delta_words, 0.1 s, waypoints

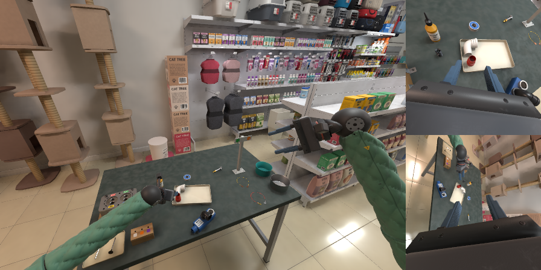R 258 272 490, -82 49 31, -33 -84 44, 58. L -175 664 631, 22 66 72, 96 -4 -26, 52. Camera 801, 0 44 90, 100 0 0

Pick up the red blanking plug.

R left 9 down 12 away 1 tipaway 5 ccw 4 tipright 6 L right 8 down 42 away 19 tipnear 2 tipleft 3
